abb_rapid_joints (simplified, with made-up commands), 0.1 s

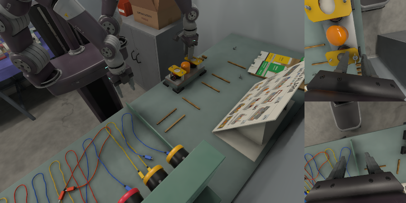R joints -44 15 32 101 1 32 44, 315 59 141, 0 0 -100, 2 100 0, 57. L joints 50 24 31 92 0 33 20, 309 492 113, -1 0 -100, -94 34 1, 37. Torso joints 766. Base. Camera 812 -111 618, -56 34 -75, 63 76 -13
T_ROB_R: MoveAbsJ [-43.9,14.8,32.1,101.0,0.5,31.9,44.5], v10, fine, tool0;
T_ROB_R: g_MoveTo 56.9;
T_ROB_L: MoveAbsJ [50.4,24.1,31.3,91.7,-0.5,33.1,19.9], v10, fine, tool0;
T_ROB_L: g_MoveTo 37.4;
Set_torso [766.1];
Set_base [0.0,0.0,0.0];

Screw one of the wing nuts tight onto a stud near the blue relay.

T_ROB_L: MoveAbsJ [50.5,24.3,31.2,91.5,-0.2,33.3,47.1], v10, fine, tool0;
Set_base [0.0,0.1,0.0];
